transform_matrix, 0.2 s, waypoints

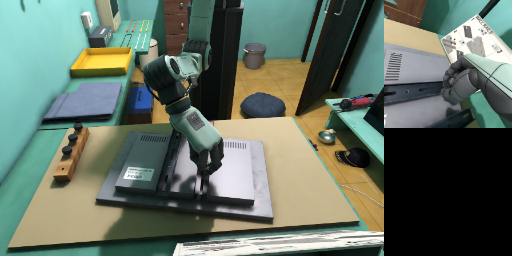R 669 76 106, 1 -1 -100, 53 85 0, 22, tips 20 35 148, 31 77 150, 8 76 150, -13 49 80. Base. Camera 1128 142 595, -76 -16 -62, -20 98 -1
matrix: -0.850 0.527 0.009 0.669 0.527 0.850 -0.005 0.076 -0.010 0.000 -1.000 0.106; gripper: 0.022; thumb: 0.020 0.035 0.148; index: 0.031 0.077 0.150; middle: 0.008 0.076 0.150; ring: -0.013 0.049 0.080
base: 0.000 0.000 0.000

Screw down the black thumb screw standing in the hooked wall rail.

matrix: -0.840 0.543 0.000 0.668 0.543 0.840 0.003 0.075 0.002 0.003 -1.000 0.106; gripper: 0.003; thumb: 0.022 0.060 0.141; index: 0.029 0.065 0.146; middle: 0.007 0.065 0.145; ring: -0.013 0.049 0.076
base: 0.000 0.000 -0.001
